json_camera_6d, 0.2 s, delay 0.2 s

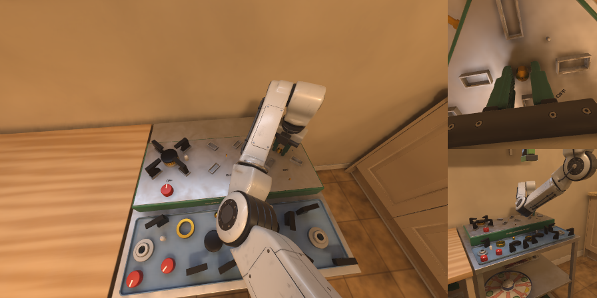R 213 1 569, 0 59 81, 78 51 -37, 26. Base. Head 10 54. Camera 1327, 0 -59 -81
{"arm": {"position": [0.213, 0.001, 0.569], "rotation": [0.630, -0.630, 0.454, 0.776, 0.510, -0.371], "gripper": 0.026}, "base": [0.000, 0.000, 0.000], "head": [0.175, 0.941]}

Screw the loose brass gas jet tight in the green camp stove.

{"arm": {"position": [0.213, 0.002, 0.569], "rotation": [-0.170, -0.795, 0.583, 0.986, -0.137, 0.100], "gripper": 0.026}, "base": [0.000, 0.000, 0.000], "head": [0.175, 0.941]}
